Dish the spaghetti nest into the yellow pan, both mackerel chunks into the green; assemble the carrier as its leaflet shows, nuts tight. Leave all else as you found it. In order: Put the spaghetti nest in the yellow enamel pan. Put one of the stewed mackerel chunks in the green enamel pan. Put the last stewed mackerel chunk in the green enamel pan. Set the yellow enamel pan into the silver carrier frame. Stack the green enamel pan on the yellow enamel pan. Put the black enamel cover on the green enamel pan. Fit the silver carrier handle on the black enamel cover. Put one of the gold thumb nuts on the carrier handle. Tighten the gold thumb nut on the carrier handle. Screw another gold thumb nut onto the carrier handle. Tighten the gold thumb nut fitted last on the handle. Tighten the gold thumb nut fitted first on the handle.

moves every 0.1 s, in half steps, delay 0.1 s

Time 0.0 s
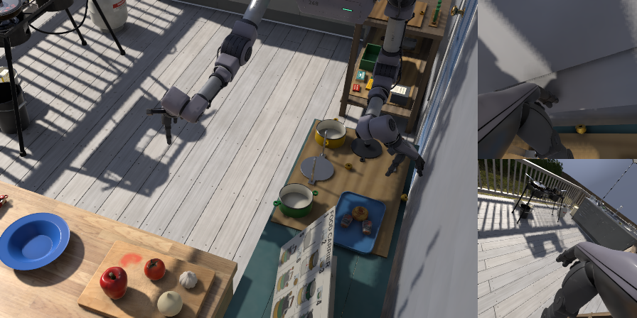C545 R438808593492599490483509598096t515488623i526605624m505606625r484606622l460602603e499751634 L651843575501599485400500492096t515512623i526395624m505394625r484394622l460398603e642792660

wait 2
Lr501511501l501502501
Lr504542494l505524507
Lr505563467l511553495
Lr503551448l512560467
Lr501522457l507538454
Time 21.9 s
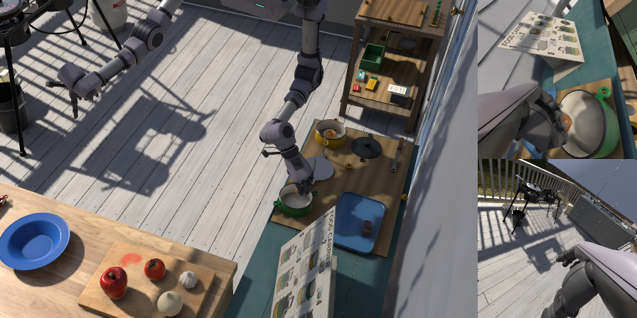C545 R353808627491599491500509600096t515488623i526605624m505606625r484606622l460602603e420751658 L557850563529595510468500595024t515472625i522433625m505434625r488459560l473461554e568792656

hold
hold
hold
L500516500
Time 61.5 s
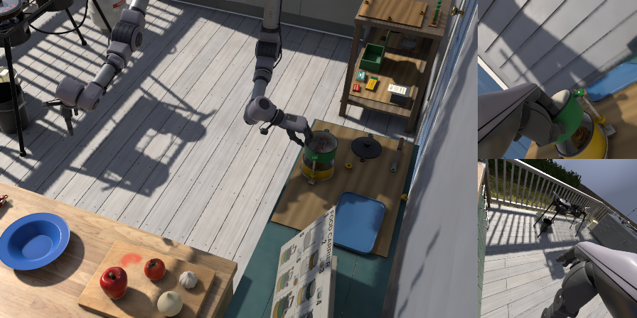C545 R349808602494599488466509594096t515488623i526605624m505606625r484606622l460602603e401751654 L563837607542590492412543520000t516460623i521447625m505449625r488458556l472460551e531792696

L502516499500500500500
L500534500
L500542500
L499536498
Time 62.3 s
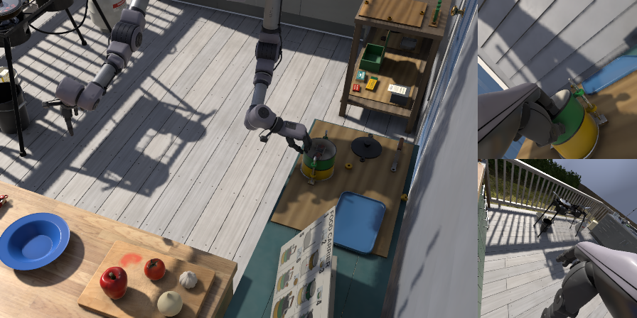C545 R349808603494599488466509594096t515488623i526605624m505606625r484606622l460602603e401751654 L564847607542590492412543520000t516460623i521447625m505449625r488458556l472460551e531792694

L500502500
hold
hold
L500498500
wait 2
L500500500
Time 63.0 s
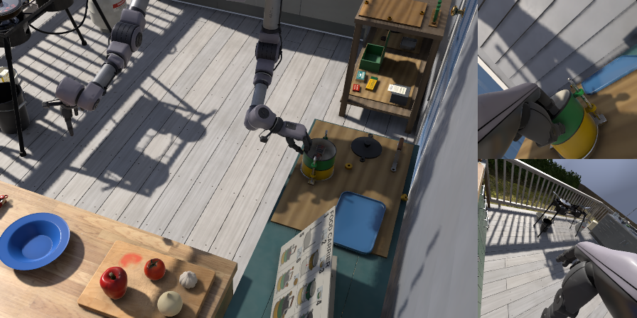C545 R349808602494599488466509593096t515488623i526605624m505606625r484606622l460602603e401752654 L564847607542590492412543520000t516460623i521447625m505449625r488458556l472460551e531792694

Lt502479491i499513495m500512493
Lt500496499i500502499m500502499
L500500500500500500500t500501500i500499500m500499500
hold
Lt500501499i500500499m500500499
Li500500499m500500499
Lt500504500i500497500m500497500
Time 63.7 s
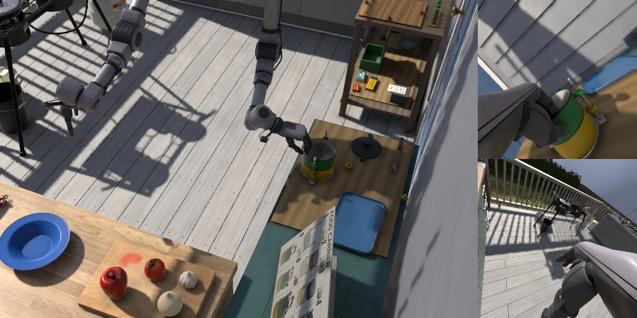C545 R349808602494599488466509594096t515488623i526605624m505606625r484606622l460602603e401751654 L564847607542591492412542520002t515462623i521444625m505447625r488458556l472460551e531792694

Lt500509501i501491500m500489500r500501504l500501503
Lt500510501i501491500m500489500r500501505l501502505
Lt500505501i501494500r500500506l501502506
Li500498501m500498501r500501506l500501505
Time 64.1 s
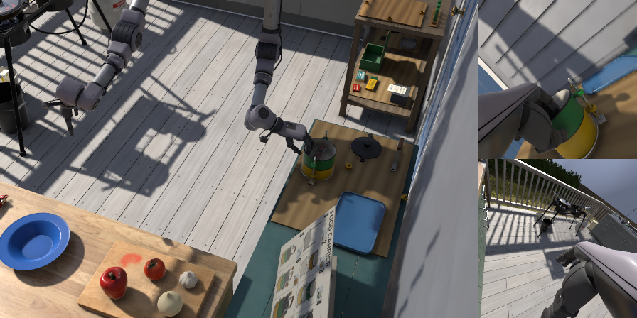C545 R349808602494599488466509593096t515488623i526605624m505606625r484606622l460602603e401751654 L564847607542590492412543520020t515471624i522436625m505437625r488459560l473461555e531792694

Ll500501504
L500494500r500501503
L500476500
L507456502500498503500t500502500i500498499m500497499
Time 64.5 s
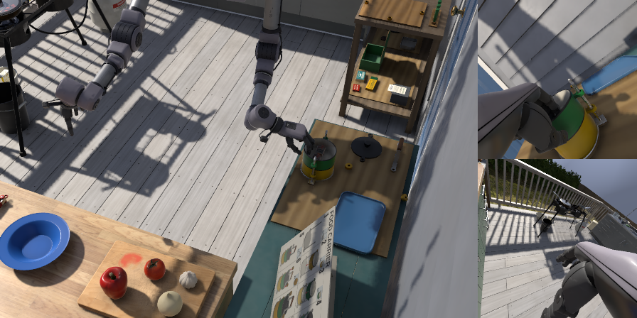C545 R349808602494599488466509594096t515488623i526605624m505606625r484606622l460602603e401751654 L564846607542590492412543520021t515471624i522435626m505436626r489460565l473463559e531792694

L524440510496496505500t500506500i501494499m500494499
L553440521490496507500t500509500i501491500m500491500r500500501
L582456534483494510500t500509500i501492500m500491500
L599474544474492512500
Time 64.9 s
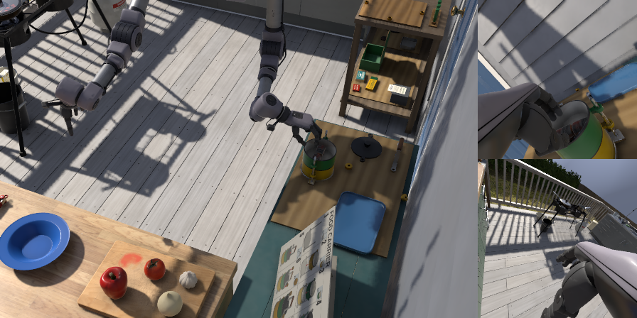C545 R349808602494599488466509594096t515488623i526605624m505606625r484606622l460602603e401751654 L573834611537592487409539515037t515479624i523427625m505427625r489460566l473463559e540792702

L607482548465492510500i500498500
L608488550465492510500t500501500
L609494547469492512500
L609498544476492518500
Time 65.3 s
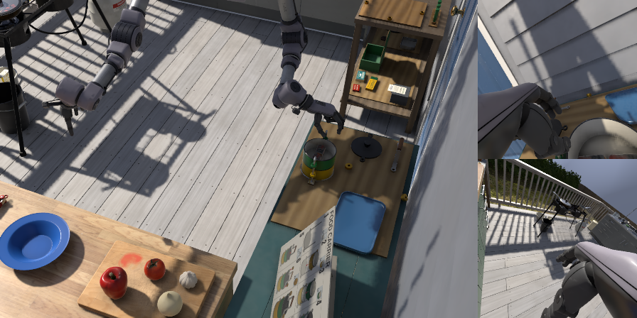C545 R349808603494599488466509594096t515488623i526605624m505606625r484606622l460602603e401751654 L595832620530590468405533501042t515482624i523425625m505424625r489460566l473463559e564785716

L610502546484490522500
L610506546490488527500
L605518542494490529500
L600534539496490528500
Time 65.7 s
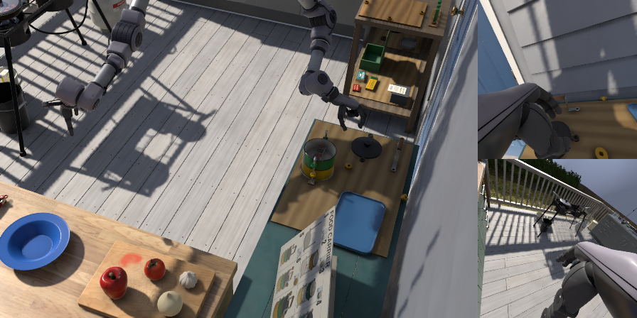C545 R349808603494599488466509594096t515488623i526605624m505606625r484606622l460602603e401751654 L614833628519590461402517493043t515482624i523425625m505424625r489460566l473463559e586771722

L588558535498492524500
L567574528497494517500
L546582523497496510500
L528572514498496504500
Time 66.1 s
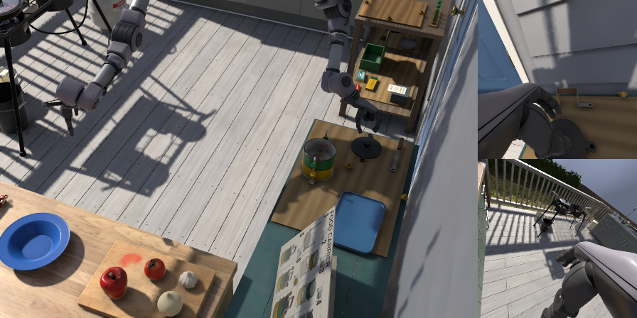C545 R350808602494599488466509594096t515488623i526605624m505606625r484606622l460602603e401751654 L631847635506591459401501487043t515482624i523425625m505424625r489460566l473463559e597761721

L516556508500498503500
L508536504
L504516502500500500500
L500504500
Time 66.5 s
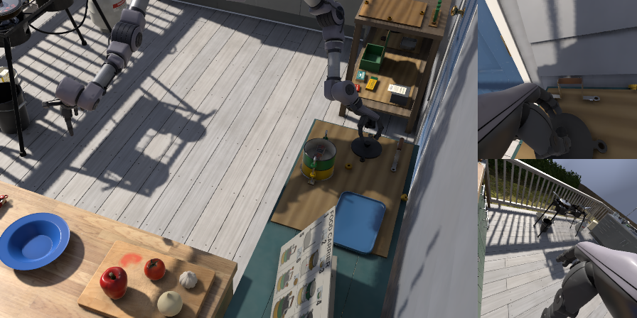C545 R349808602494599488466509593096t515488623i526605624m505606625r484606622l460602603e401752654 L633856637505591458401500486043t515482624i523425625m505424625r489460566l473463559e593766719

hold
hold
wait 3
L501516502
L500532503
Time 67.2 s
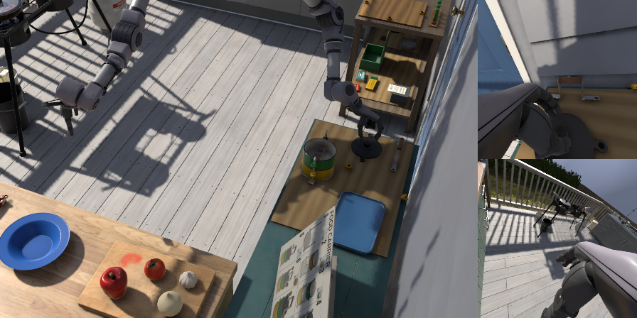C545 R349808602494599488466509593096t515488623i526605624m505606625r484606622l460602603e401751654 L633856636506591458401500486043t515482624i523425625m505424625r489460566l473463559e592767719

L500538503
L498530501
L500516500
L500506500
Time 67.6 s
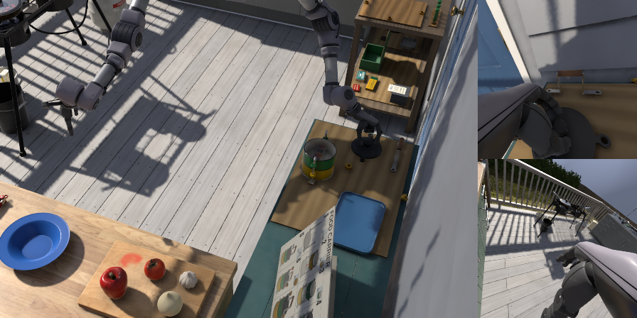C545 R349808602494599488466509593096t515488623i526605624m505606625r484606622l460602603e401752654 L633863637506591458401500486043t515482624i523425625m505424625r489460566l473463559e587772717

hold
Lt500498500i500501500m500501500
Lt500495500i500504500m500505500
Lt500492500i499508500m500508500
Lt500490500i499510500m500510500
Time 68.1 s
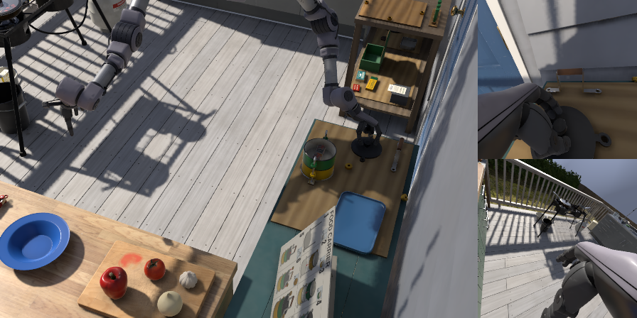C545 R349808602494599488466509593096t515488623i526605624m505606625r484606622l460602603e401752654 L633863637506591458401500486039t515480624i523426625m505426625r489460566l473463559e587772716

Lt500489500i499511500m500511500
Lt500497500i500501500m500502500
Lt501490497i500502499m500503498r500500498l500499498
Lt502480493i500507497m500507496r500500497l500500497
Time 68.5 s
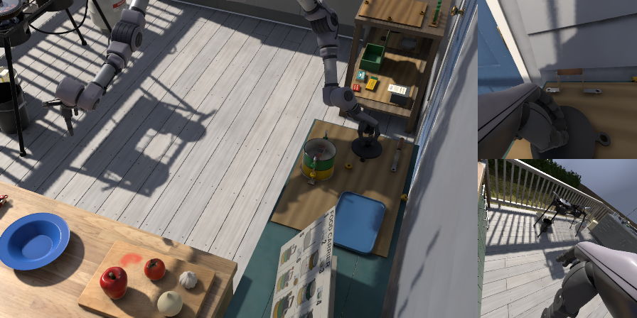C545 R349808602494599488466509593096t515488623i526605624m505606625r484606622l460602603e401751654 L633863637506591458401500486022t515472625i522435625m505435625r489460566l473463559e587772717

Lt502476490i499511496m500511495
Lt502479491r500500497l500500498
Lt502477491i499514496m500514495r500500497l500500498
Ll500500498
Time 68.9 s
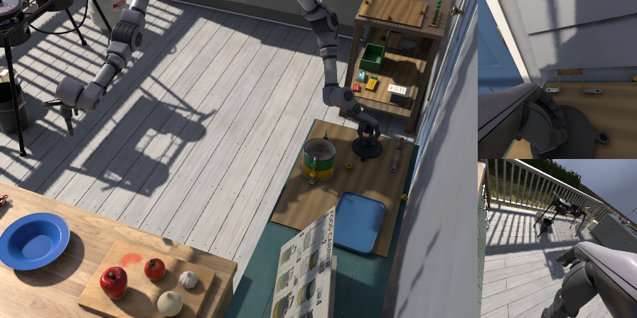C545 R349808602494599488466509593096t515488623i526605624m505606625r484606622l460602603e401751654 L633863637506591458401500486018t515468623i522436624m505435624r489459562l473462556e587772716

L500500500i499513496r500500497l500500498
Lt503476491l500499498
hold
Lr500499497l500499498
L498500501
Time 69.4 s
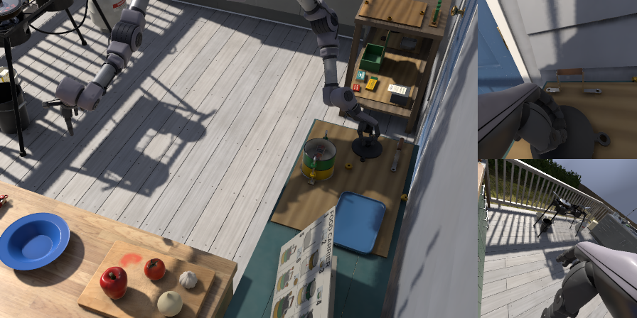C545 R349808602494599488466509594096t515488623i526605624m505606625r484606622l460602603e401751654 L633863637506591458401500486017t515469623i522437625m505436625r489459559l473462553e587772716

hold
Lr500499499l500499499
hold
hold
L500482500
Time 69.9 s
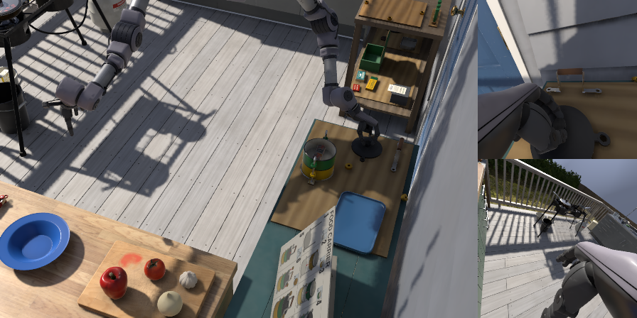C545 R349808602494599488466509594096t515488623i526605624m505606625r484606622l460602603e401751654 L633863637506591458401500486017t515469623i522437625m505436625r488458556l472461551e587772717

L500460500
L496438495
L490422493
L482406489
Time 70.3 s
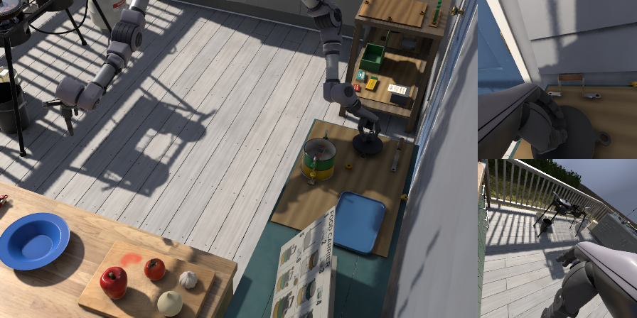C545 R349808603494599488466509594096t515488623i526605624m505606625r484606622l460602603e401751654 L632854636506591458401500486017t515469623i522437625m505436625r488458556l472460551e595764720

L478400486
L471400481
L461404477
L442422468
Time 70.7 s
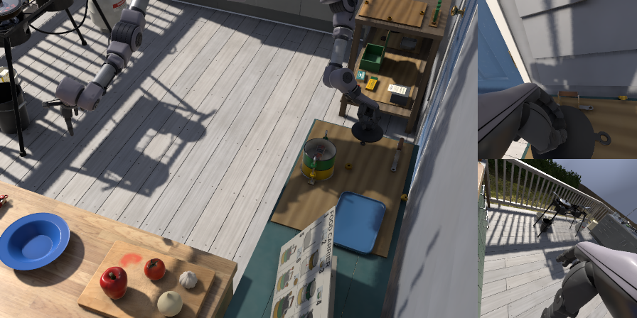C545 R349808603494599488466509594096t515488623i526605624m505606625r484606622l460602603e401751654 L627834634506591458401500486017t515469623i522437625m505436625r488458556l472460551e610744717

L428442459
L413466452
L407484447500498500500
L404500446
